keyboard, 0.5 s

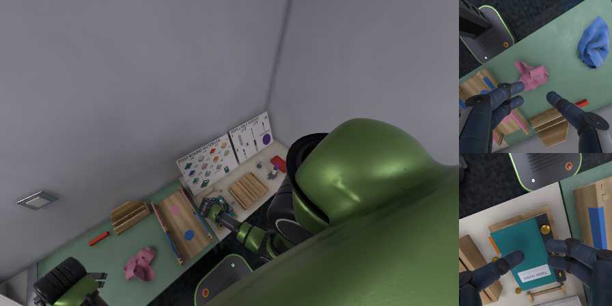R -46 957 303, -2 100 1, -91 -1 -41, 27, tips 0 -23 129, 12 22 130, -12 22 131. L -497 730 -1, 0 100 0, -100 0 -6, 32, tips 0 25 145, 12 -24 147, -12 -24 147. Base. Head -39 50. Camera 1814, 0 77 64, 100 0 0

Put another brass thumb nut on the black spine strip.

R> d52 f22 w78 e52
